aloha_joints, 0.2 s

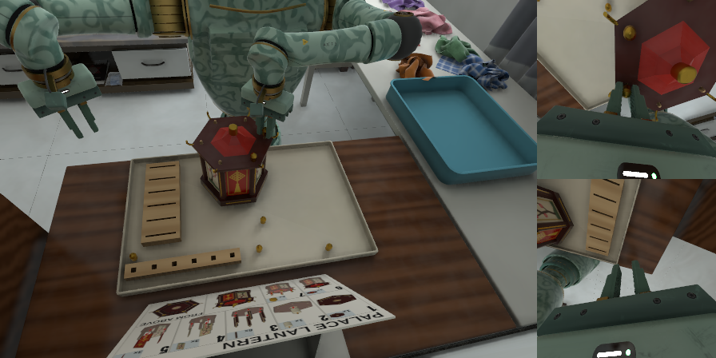R joints 130 76 -94 105 -131 139 -51, 449 -419 267, 0 1 -100, 49 -87 0, 20. L joints 120 8 -93 98 139 -106 83, 440 -30 202, 1 1 -100, -65 -76 -1, 15. Torso joints 215. Base. Camera 954 -164 721, -57 17 -80, 20 98 7
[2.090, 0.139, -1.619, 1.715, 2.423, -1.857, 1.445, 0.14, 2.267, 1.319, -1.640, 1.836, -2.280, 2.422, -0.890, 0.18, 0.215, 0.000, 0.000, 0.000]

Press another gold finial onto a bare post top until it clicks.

[2.077, 0.140, -1.625, 1.722, 2.404, -1.847, 1.446, 0.00, 2.267, 1.318, -1.640, 1.836, -2.280, 2.422, -0.890, 0.18, 0.215, 0.000, 0.000, 0.000]
